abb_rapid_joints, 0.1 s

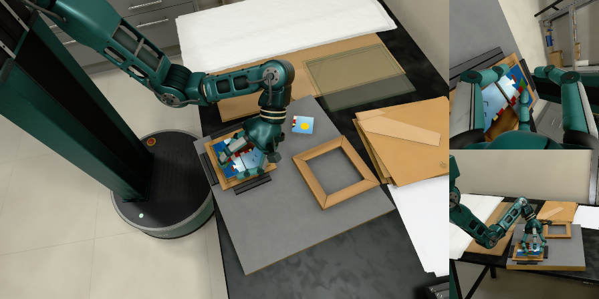R joints 13 26 86 -44 -106 165, 385 -225 77, -73 -36 -58, -66 59 46, 55, tips 0 -38 153, 25 14 151, -34 20 152. Torso joints 552. Base. Camera 449 -520 696, -11 48 -87, 99 -1 -13
MoveAbsJ [13.2,26.4,86.0,-44.0,-105.6,165.1], vmax, fine, tool0;
g_MoveTo 54.6;
Set_thumb [0.0,-38.2,152.5];
Set_index [25.0,14.4,150.6];
Set_middle [-34.3,19.8,152.4];
Set_torso [551.9];
Set_base [0.0,0.0,0.0];

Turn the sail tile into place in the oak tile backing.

MoveAbsJ [13.1,26.3,86.0,-44.0,-105.5,165.3], vmax, fine, tool0;
g_MoveTo 40.0;
Set_thumb [0.0,-31.9,151.2];
Set_index [25.2,15.0,151.1];
Set_middle [-26.1,15.3,150.7];
